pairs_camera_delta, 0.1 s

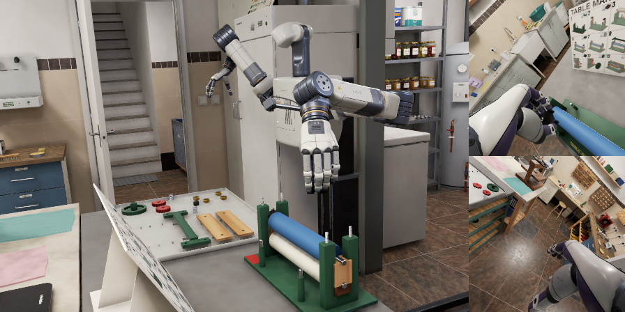R -74 -324 2183, 6 98 20, -93 13 -34, 96, tips 15 -12 123, 21 106 124, 4 106 125, -13 107 122, -28 104 102. L 167 60 906, 5 98 20, 11 -21 97, 23, tips 15 -27 124, 22 -65 126, 3 -65 125, -12 -64 122, -27 -62 110. Base. Camera 501, -6 -98 -20

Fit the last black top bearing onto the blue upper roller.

R: position x=+0 y=+0 z=+0 | L: position x=+11 y=+12 z=-37 rotation rx=-0.9 ry=-10.1 rz=-2.6 grip=-15 thumb thumb_x=+0 thumb_y=-23 thumb_z=-7 index index_x=-1 index_y=+14 index_z=-4 middle middle_x=+0 middle_y=+4 middle_z=-1 ring ring_x=+0 ring_y=+5 ring_z=-1 little little_x=+0 little_y=+0 little_z=+0 | base forward=+0 left=+0 turn_left=+0.0
